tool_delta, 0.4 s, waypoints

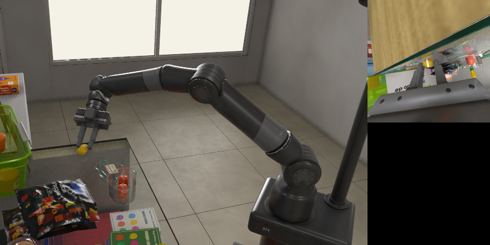R -273 703 1131, -12 57 -81, 99 0 -15, 27. Camera 1722, 4 47 88, 100 -8 0

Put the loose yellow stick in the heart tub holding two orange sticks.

R479501490497521497498
